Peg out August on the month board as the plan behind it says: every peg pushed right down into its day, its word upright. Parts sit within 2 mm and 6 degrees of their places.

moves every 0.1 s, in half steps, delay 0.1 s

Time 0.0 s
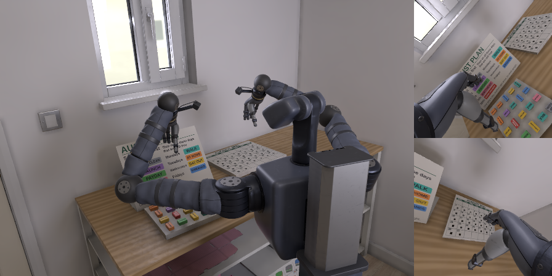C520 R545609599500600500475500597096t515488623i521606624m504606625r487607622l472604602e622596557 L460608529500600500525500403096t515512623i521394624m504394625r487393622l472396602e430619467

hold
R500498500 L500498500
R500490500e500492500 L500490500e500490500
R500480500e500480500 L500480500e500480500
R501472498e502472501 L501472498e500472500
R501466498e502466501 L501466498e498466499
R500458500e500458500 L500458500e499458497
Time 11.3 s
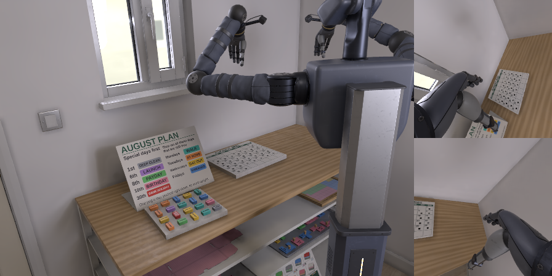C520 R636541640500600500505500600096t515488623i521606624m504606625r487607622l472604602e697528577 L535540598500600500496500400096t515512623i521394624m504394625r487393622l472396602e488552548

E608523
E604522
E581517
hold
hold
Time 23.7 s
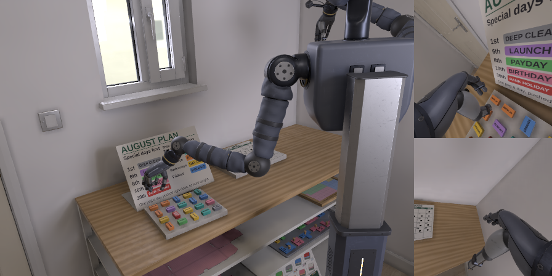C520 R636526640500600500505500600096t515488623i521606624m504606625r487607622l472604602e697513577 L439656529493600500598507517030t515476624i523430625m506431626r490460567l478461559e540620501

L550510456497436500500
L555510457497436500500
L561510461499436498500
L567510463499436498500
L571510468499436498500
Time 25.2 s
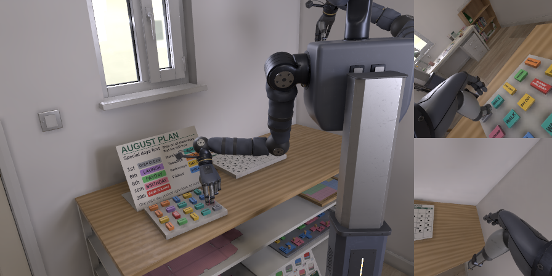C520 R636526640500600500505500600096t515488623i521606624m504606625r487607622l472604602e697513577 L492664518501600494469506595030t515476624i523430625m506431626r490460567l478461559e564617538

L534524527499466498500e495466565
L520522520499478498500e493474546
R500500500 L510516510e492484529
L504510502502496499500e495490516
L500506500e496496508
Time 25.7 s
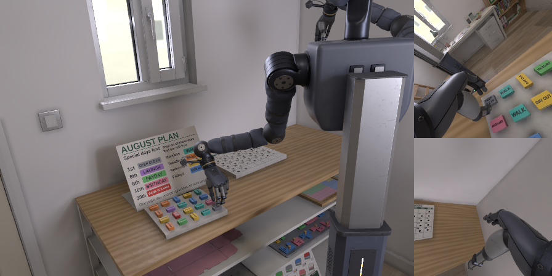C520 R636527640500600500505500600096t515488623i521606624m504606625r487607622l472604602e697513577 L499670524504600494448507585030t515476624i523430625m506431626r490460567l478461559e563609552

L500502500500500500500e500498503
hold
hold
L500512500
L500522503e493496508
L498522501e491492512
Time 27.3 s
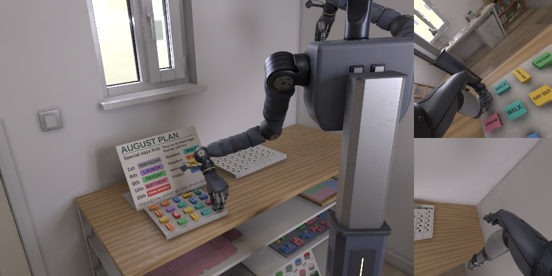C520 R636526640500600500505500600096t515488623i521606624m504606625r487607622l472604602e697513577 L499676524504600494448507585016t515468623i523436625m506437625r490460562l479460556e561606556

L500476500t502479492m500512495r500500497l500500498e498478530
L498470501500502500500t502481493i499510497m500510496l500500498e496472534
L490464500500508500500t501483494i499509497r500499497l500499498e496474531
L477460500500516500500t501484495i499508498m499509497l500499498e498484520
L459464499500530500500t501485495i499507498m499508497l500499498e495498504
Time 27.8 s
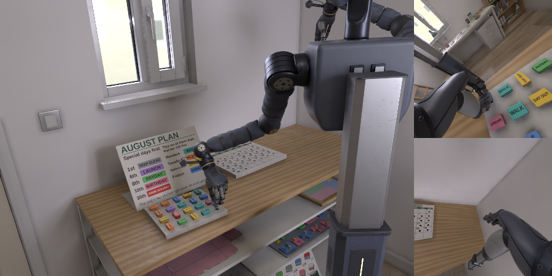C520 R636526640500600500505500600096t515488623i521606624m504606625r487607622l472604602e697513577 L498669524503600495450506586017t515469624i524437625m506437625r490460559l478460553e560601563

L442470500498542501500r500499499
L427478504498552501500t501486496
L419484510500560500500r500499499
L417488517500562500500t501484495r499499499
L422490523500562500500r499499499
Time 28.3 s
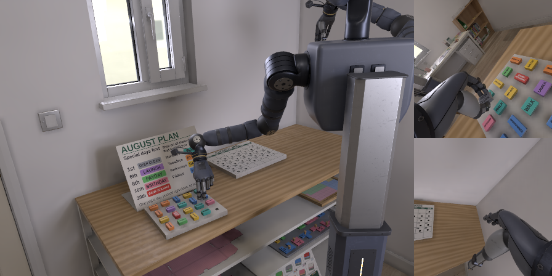C520 R636526640500600500505500600096t515488623i521606624m504606625r487607622l472604602e697513577 L479661525501600493494507600017t515469624i524437625m506437625r490458557l478459551e557604560

L426490529500562500500
L430490534501564502500
L437490539501564502500
L445490543501562502500e499518473
L453488547501562502500e504520472
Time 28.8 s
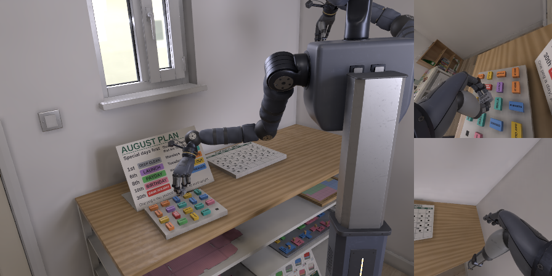C520 R636526640500600500505500600096t515488623i521606624m504606625r487607622l472604602e697513577 L461659533498600493546507589017t515469624i524437625m506437625r490458556l478458551e555607556

L462488549501564502500
L475488552503564500500
L485488552503562500500
L498486552501562502500
L508484552501562502500e518522458
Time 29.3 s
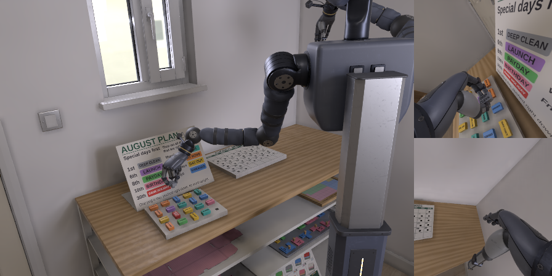C520 R636526640500600500505500600096t515488623i521606624m504606625r487607622l472604602e697513577 L452656547495600496587507549017t515469624i524437625m506437625r490458556l478458551e556611549

L521484550503562500500e516534427
L536484546503562500500e508542393
L553482540503564500500e503540371
L567480534502564499500e498532360
L584478526503562498500e492518352
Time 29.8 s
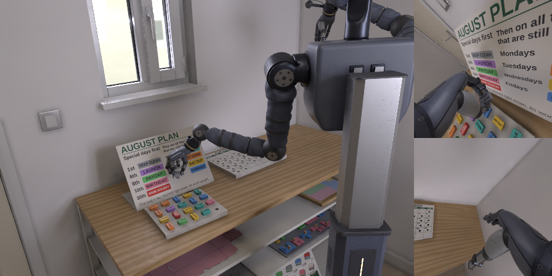C520 R636526640500600500505500600096t515488623i521606624m504606625r487607622l472604602e697513577 L461650561492600500599508486017t515469624i524437625m506437625r490458556l478458551e559621520

L596474516503560498500e486504349
L603472506503556498500e479490349
L604470500502550496500e468476355
L600462501500546497500e449462370
L585454508500544497500e424454392
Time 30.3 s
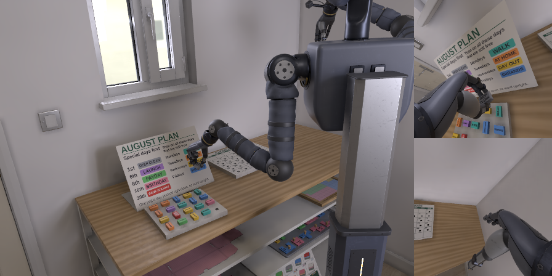C520 R636526640500600500505500600096t515488623i521606624m504606625r487607622l472604602e697513577 L486643564493600504579508439017t515469624i524437625m506437625r490458556l478458551e552618482

L538456526502534496500e404462448
L489464541501522494500e408480506
L471478540500512497500e435492527
L476488528
L490494513
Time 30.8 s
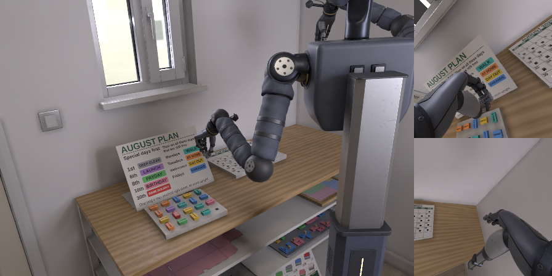C520 R636526640500600500505500600096t515488623i521606624m504606625r487607622l472604602e697513577 L490634572495600505563507423017t515469624i524437625m506437625r490458556l478458551e534613479

L498496501502500499500
hold
hold
B500500499
L498500501 B500500491
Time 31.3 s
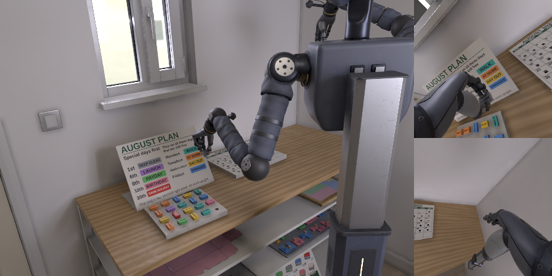C520 R637526640500600500505500600096t515488623i521606624m504606625r487607622l472604602e697513577 L490633572496600506563507423017t515469624i524437625m506437625r490458556l478458551e533613480

B500500475
R504500499 L503498500 B500500458
R509500498 B500500445
R510500499 L507498502 B500500437
L504498501 B500500433
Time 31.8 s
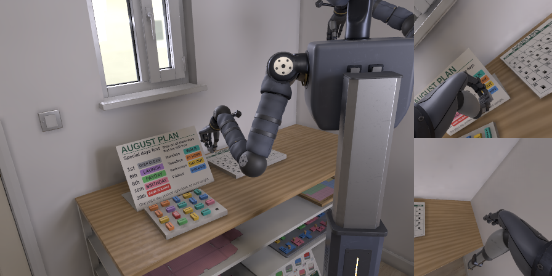C520 R653526637500600500516500599096t515488623i521606624m504606625r487607622l472604602e707513567 L499633586497600506554507416017t515469624i524437625m506437625r490458556l478458551e533613489

B500500436
B500500444
B500500457
B500500473
R496500499 L496500499 B500500489
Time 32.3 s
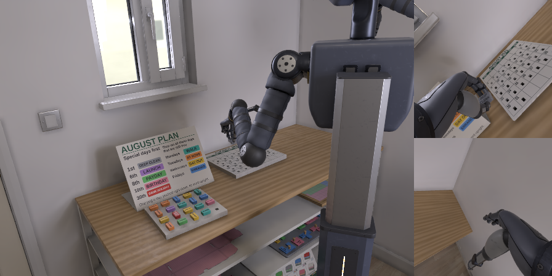C520 R687526624500600500538500593096t515488623i521606624m504606625r487607622l472604602e723513543 L526633610498600507533507406017t515469624i524437625m506437625r490458556l478458551e535613508

R493500503 L494502498
hold
hold
hold
L503498499
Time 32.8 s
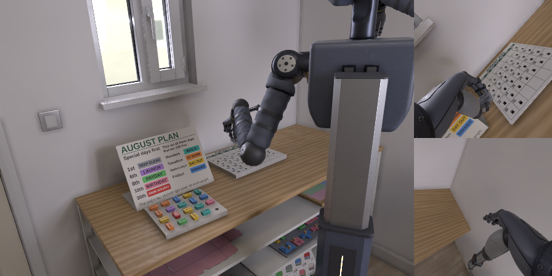C520 R687526624500600500539500592096t515488623i521606624m504606625r487607622l472604602e723513543 L526634611498600507532507406017t515469624i524437625m506437625r490458556l478458551e535613508

hold
hold
hold
L500502500
R500508500e500508500 L500508500e500508500
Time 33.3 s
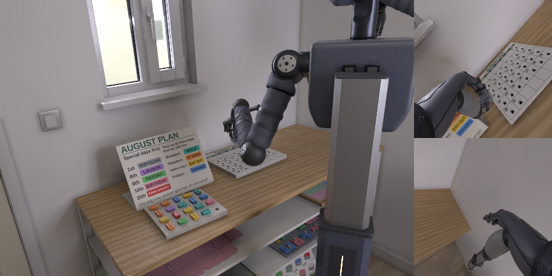C520 R687526624500600500539500592096t515488623i521606624m504606625r487607622l472604602e723513543 L526633611498600507533507406017t515469624i524437625m506437625r490458556l478458551e535613508

R501522498e500522500 L501522498e500522500
R503538499e500536500 L501536498e500536500
R502548501e503546499 L500546500e501542498
R499552502e503548499 L499552502e504542498
R500546500e503544499 L500548500e503540499
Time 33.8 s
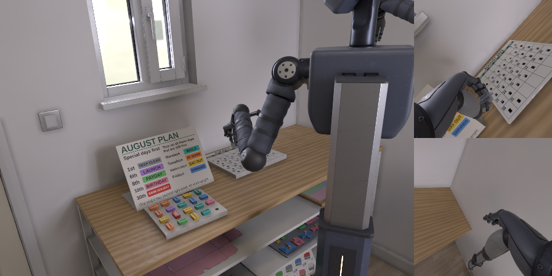C520 R687536624500600500539500592096t515488623i521606624m504606625r487607622l472604602e723523543 L526642611498600507533507406017t515469624i524437625m506437625r490458556l478458551e536622508

R501540498e500540500 L501540498e500540500
R501538498e500540500 L501538498e500542500
R498540499e500540500 L500540500e500542500
R498538499e500540500 L500538500e499540502
R500540500e500540500 L500540500e500540500
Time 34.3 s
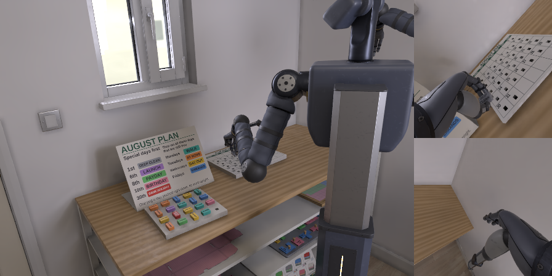C520 R687547624500600500539500592096t515488623i521606624m504606625r487607622l472604602e723534543 L526654611498600507533507406017t515469624i524437625m506437625r490458556l478458551e536633508

R500540500e500540500 L500540500e500540500
R500538500e500538500 L500538500e499540502
R500528500e496534500 L500528500e495540504
R500516500e496522500 L500514500e495528504
Re497508501
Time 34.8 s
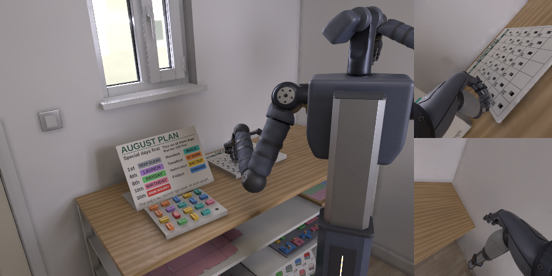C520 R687557624500600500539500592096t515488623i521606624m504606625r487607622l472604602e723543543 L526663611498600507532507406017t515469624i524437625m506437625r490458556l478458551e535643508

hold
R501500498
hold
hold
L497502508
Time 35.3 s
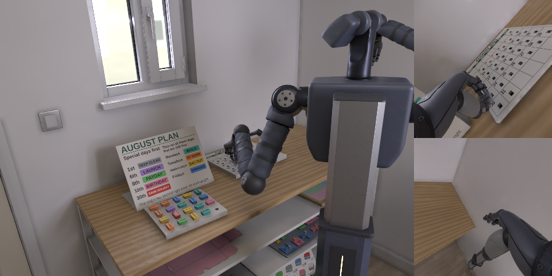C520 R687556624500600500539500592096t515488623i521606624m504606625r487607622l472604602e723543543 L526663611498600507532507406017t515469624i524437625m506437625r490458556l478458551e535643508

L496500521500498500500
L494500543500496500500
L494500567500494500500
L495500587500492500500
L498500600500490500500
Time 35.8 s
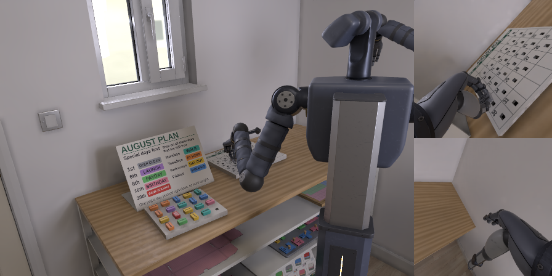C520 R687556624500600500539500592096t515488623i521606624m504606625r487607622l472604602e723543543 L525664620498600507535507407017t515469624i524437625m506437625r490458556l478458551e535644518

L506500607500488500500
L514498610502488501500
L522498608502490501500
L528498605502490501500
L537500603502490501500
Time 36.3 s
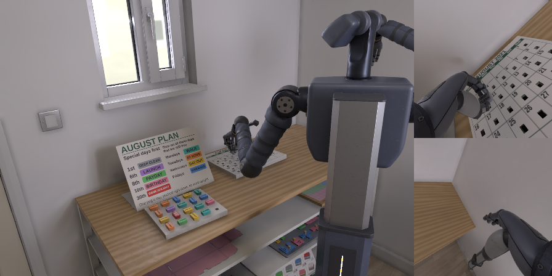C520 R687557624500600500539500592096t515488623i521606624m504606625r487607622l472604602e723543543 L528664651497600506545506411017t515469624i524437625m506437625r490458556l478458551e540642553

L545500601502490501500
L552500598500490500500
L556500594500492500500
L563502591502492501500
L568504587502490501500
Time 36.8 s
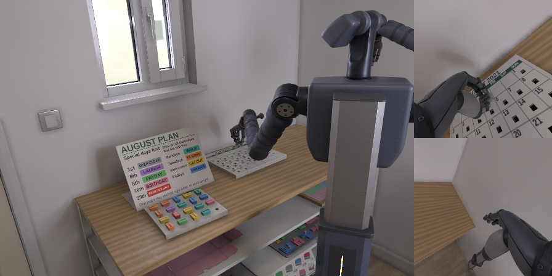C520 R687557624500600500539500592096t515488623i521606624m504606625r487607622l472604602e723543543 L539664675497600505552506415017t515469624i524437625m506437625r490458556l478458551e551635573

L569508579502492501500
L565512566503494499500
L552512549503494499500
L537512531
L521512516
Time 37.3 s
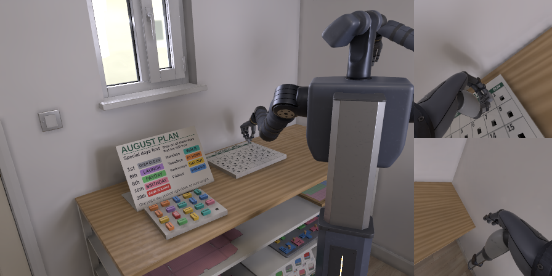C520 R688557624500600500539500592096t515488623i521606624m504606625r487607622l472604602e723543543 L556666696496600505559507419017t515469624i524437625m506437625r490458556l478458551e567618593

L508512505
hold
L503504499
hold
hold
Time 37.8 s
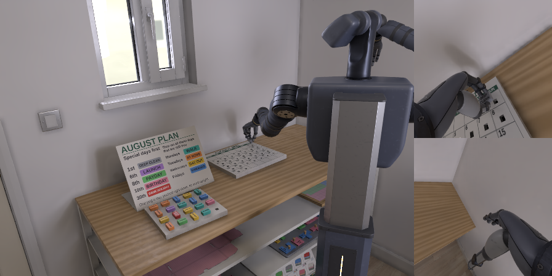C520 R687557624500600500539500592096t515488623i521606624m504606625r487607622l472604602e723543543 L558668697496600506559507419017t515469624i524437625m506437625r490458556l478458551e568617594

hold
L508500503500504500500
L516500505500508500500
L514502504500506500500
L506506501
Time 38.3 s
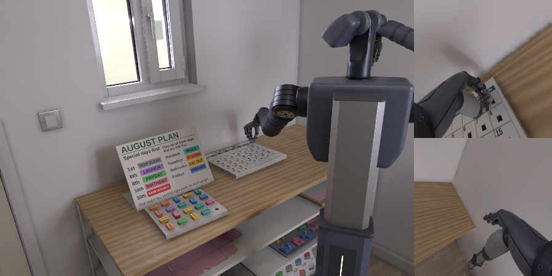C520 R687557624500600500539500592096t515488623i521606624m504606625r487607622l472604602e723543543 L560668698496600506556507417017t515469624i524437625m506437625r490458556l478458551e569617594

L500508500
L500510500
L500510500
L500512500
L500514500t500484495i498508498m500509496r500499500
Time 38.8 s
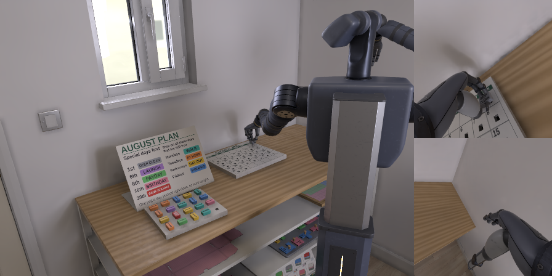C520 R687557624500600500539500592096t515488623i521606624m504606625r487607622l472604602e723543543 L560671698496600506555507417017t515469624i524437625m506437625r490458556l478458551e569616594

L500512500
L498508499
hold
hold
hold
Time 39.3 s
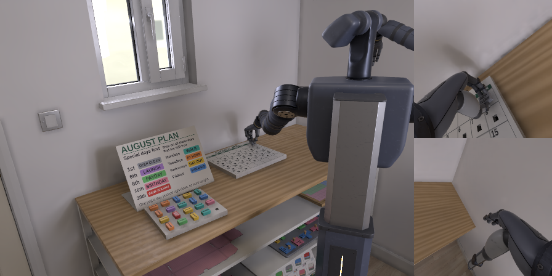C520 R688557624500600500539500592096t515488623i521606624m504606625r487607622l472604602e723543543 L560672698496600506555507417017t515469624i522437625m506437625r490457556l478458551e569615595

L499500497
L499494497
L500492500
L500492500
Lt501485496i500507498m500508497
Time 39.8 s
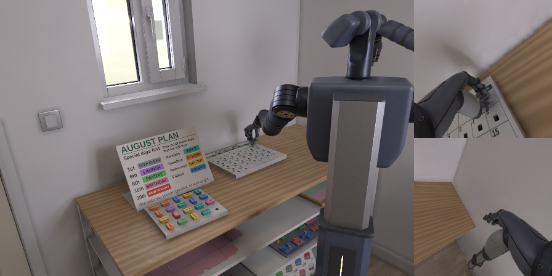C520 R687557624500600500539500592096t515488623i521606624m504606625r487607622l472604602e723543543 L560671698496600506555507417017t515469624i522437625m506437625r490457556l478458551e569616594

hold
hold
hold
L499502502t501487496i499506498m500507497
L497506501t501488496
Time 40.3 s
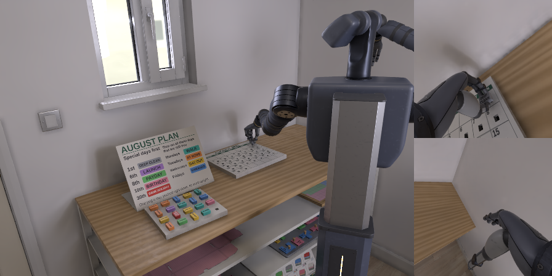C520 R687557624500600500539500592096t515488623i521606624m504606625r487607622l472604602e723543543 L560671698496600506556507417017t515469624i523437625m507437625r490457556l478458551e569616594

L498510499t501488497i499505499m500506498
L499512497
L500508500t502486496i499506498m499507497
Lt501488496
Lt501489497i499505498m500506497
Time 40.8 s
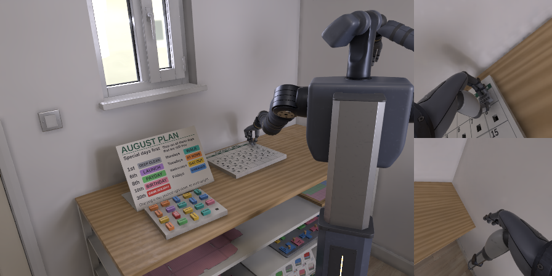C520 R687557624500600500539500592096t515488623i521606624m504606625r487607622l472604602e723543543 L560673698496600506555507417017t515470624i523437625m506437625r490457556l478458551e569615595

Lm500506498
L501500498t502485495i499506498m500507497
L500506500t502484495i499507498
L500510500t502483495m499508497
L500510500t501483495i499508498m499509497
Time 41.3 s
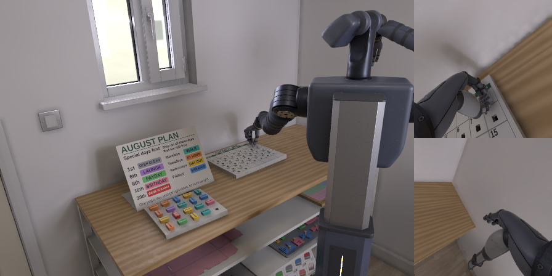C520 R687557624500600500539500592096t515488623i521606624m504606625r487607622l472604602e723543543 L560674698496600506555507417017t515469624i523437625m507437625r490457556l478458551e569615595

L500510500
L500508500
Lt501488496i500506498m500507497
Lt500496499i500502499m500502499
L500502500t500501500i500499500m500499500
L500494500t500502500i499498500m500498500
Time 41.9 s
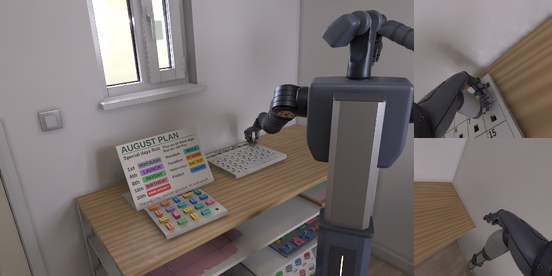C520 R687557624500600500539500592096t515488623i521606624m504606625r487607622l472604602e723543543 L560676698496600506555507417018t515470624i523436625m506437625r490457556l478458551e570614596

L501486498t500503500i500497500m500497500
L500474500t500504500i500496500m500496500
L499464497500498500500i500497500m500496500r500501501l500501501
L493460489500494500500i500498500r500500503l500501504
L484458476500488500500t500501500i501499500r500501504l500501503
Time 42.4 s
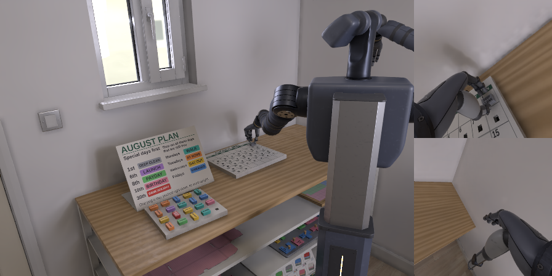C520 R688557624500600500539500592096t515488623i521606624m504606625r487607622l472604602e723543543 L560670698496600506556507418028t515475624i523432625m506432625r490458557l478459552e569617593

L473458457500478500500l501501505
L464462440500470500500t500501500r500503504l501501504
L455468425498462499500r500502504l501501504
L449470416497456501500
L448476410499454502500r500500502
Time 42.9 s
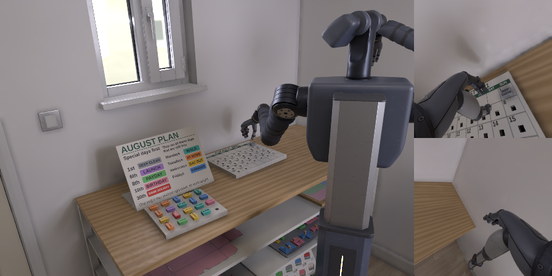C520 R687557624500600500539500592096t515488623i521606624m504606625r487607622l472604602e723543543 L550659683495600505576507435030t515476624i524431625m506431625r490460564l479461559e565629583

L449482409499454502500r500500502
L450484410497454501500
L450484410498454499500e487522468
L449486409498454499500e484520469
L449486409497454501500e490520470
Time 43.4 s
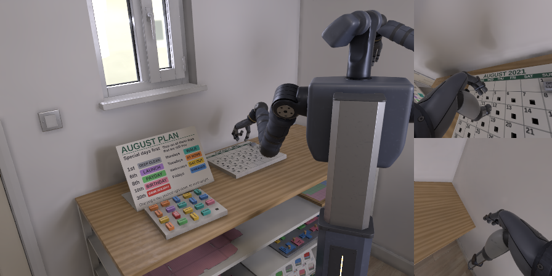C520 R687557624500600500539500592096t515488623i521606624m504606625r487607622l472604602e723543543 L538655661494600503595507468030t515476624i524431625m506431625r490460566l479461559e562636575

L450488407497452501500e516520475
L450488407497452501500e538518477
L451492408497454501500e528516478
L451494408497454501500
L448496406497452501500e506512480
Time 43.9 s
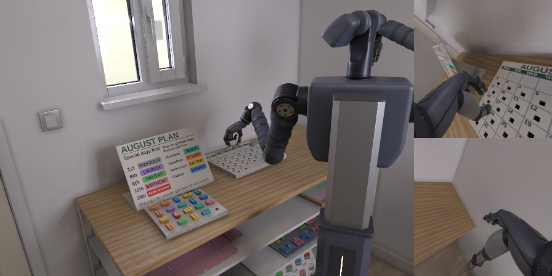C520 R688557624500600500539500592096t515488623i521606624m504606625r487607622l472604602e723543543 L523651633494600500599506515030t515476624i524431625m506431625r490460566l479461559e566642566

L447496408499452502500e524506489
L449498409497454501500e531502496
L450498407497454501500e528500501
L450500407497452501500e518498504
L447502408499452502500e509496508
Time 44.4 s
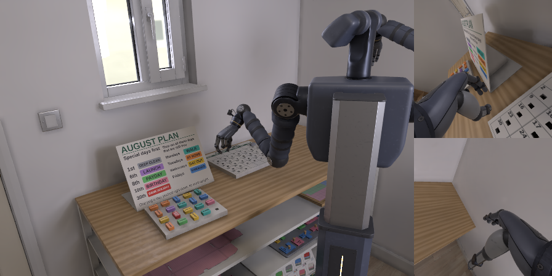C520 R688557624500600500539500592096t515488623i521606624m504606625r487607622l472604602e723543543 L509650608495600497583506555030t515476624i524431625m506431625r490460566l479461559e572643564

L445504411499454502500e512490519
L445504411497454501500e516480534
L445506411497454501500e512470545
L445508411497454501500e500466552
L442510412497454501500e484460556
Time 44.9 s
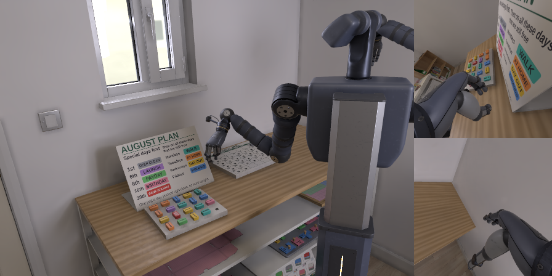C520 R687557624500600500539500592096t515488623i521606624m504606625r487607622l472604602e723543543 L495651583497600495552506585030t515476624i524431625m506431625r490460566l479461559e574637573

L439512412497454501500e468454558
L439512412499454502500e452452555
L440514415499454502500e431462535
L439516417497454501500e414464524
L437518416498454499500e404468510
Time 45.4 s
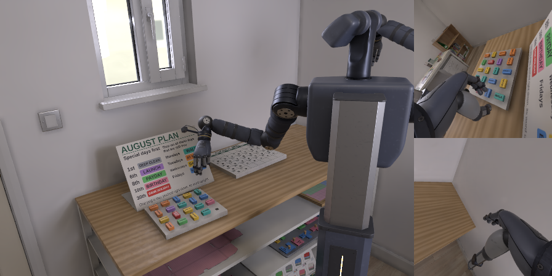C520 R688557624500600500539500592096t515488623i521606624m504606625r487607622l472604602e723543543 L479654559499600493511507599030t515476624i524431625m506431625r490460566l479461559e558626585

L436520417500456500500
L433520418499456502500
L432524420499456502500
L433530423500456500500
L439534431500460500500
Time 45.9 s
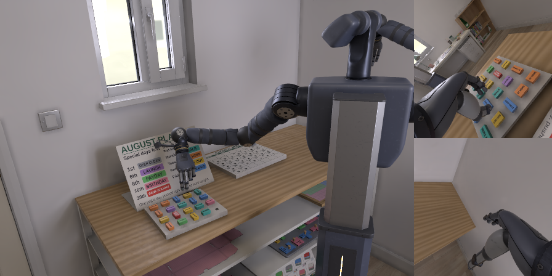C520 R687557624500600500539500592096t515488623i521606624m504606625r487607622l472604602e723543543 L461661537502600493469507595030t515476624i524431625m506431625r490460566l479461559e529620577

L448534444500468500500
L461530461501478503500
L475526475501486503500
L490518489
L498510496500498500500
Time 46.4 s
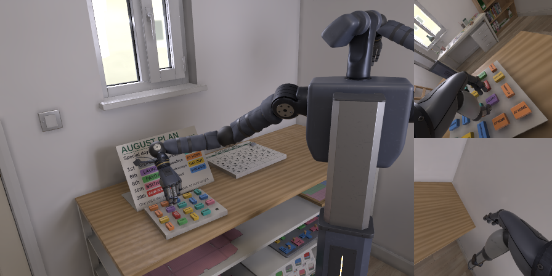C520 R687557624500600500539500592096t515488623i521606624m504606625r487607622l472604602e723543543 L450669526504600494448507585030t515476624i524431625m506431625r490460566l479461559e514616565

L500506500
L500502500
hold
hold
L503510499
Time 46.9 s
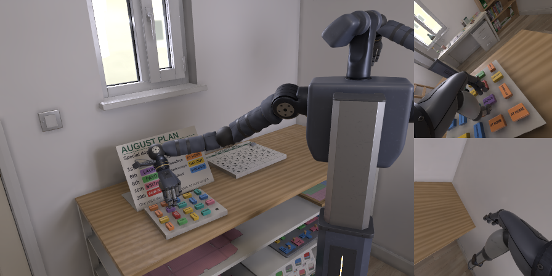C520 R687557624500600500539500592096t515488623i521606624m504606625r487607622l472604602e723543543 L450670526504600494447507585030t515476624i524431625m506431625r490460566l479461559e514616565

L503520499
L502524501
L500520500t500497500i500503500m500504500
L500514500t500496500i500504500m500505500
L501508498t500496500i500504500m500505500
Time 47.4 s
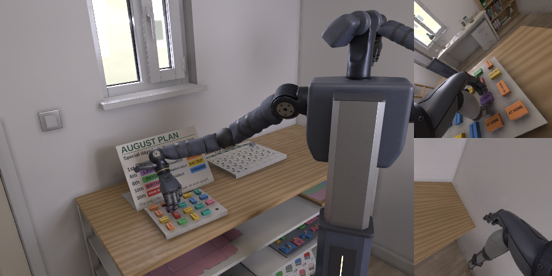C520 R687557624500600500539500592096t515488623i521606624m504606625r487607622l472604602e723543543 L450675526504600494448507585026t515474624i524432625m506433625r490460566l479461559e514617564

Lt500496500i500504500m500504500
L500500500t500497500i500503500
Lt501495499m500503499
Lt502482494i499508497m499509496r500499498l500500498
Lt503473489i498513495m499514493r500500497l501500497
